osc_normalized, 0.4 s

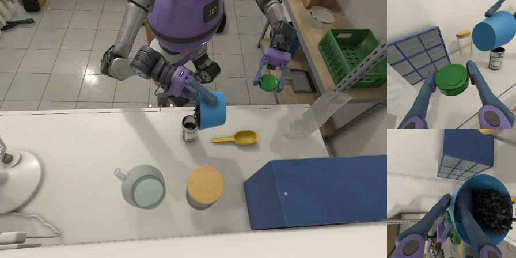R 529 -479 250, 94 26 -22, -23 0 -97, 3. L 609 -262 200, 37 -91 -21, -93 -38 0, 63. Camera 696 -781 742, -26 37 -89, 75 66 5

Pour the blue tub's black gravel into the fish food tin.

[-0.064, 0.083, 0.004, -0.177, -0.200, 0.003, 1.00, 0.001, 0.001, 0.000, 0.000, 0.000, 0.000, -0.07]
